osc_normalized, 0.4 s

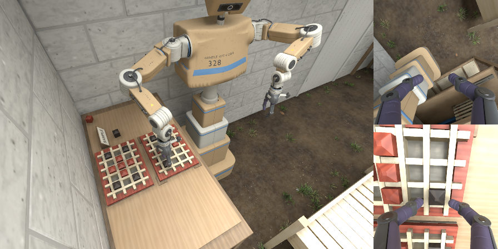R 349 -476 877, 0 -1 -100, 100 2 0, 45, tips 0 -31 146, 0 31 146. L 368 143 977, 0 0 -100, 88 -47 0, 45, tips 0 31 146, 0 -31 146. Base. Camera 874 -635 1718, -61 32 -73, 45 89 1

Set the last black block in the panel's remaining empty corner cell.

[-0.452, -0.253, 0.109, -0.001, -0.006, 0.034, 0.29, 0.000, 0.000, 0.000, 0.000, 0.000, 0.000, -0.002, 0.000, 0.001, 0.000, 0.000, 0.000, 0.28, 0.000, 0.000, 0.000, 0.000, 0.000, 0.000, 0.000, 0.000, 0.000]
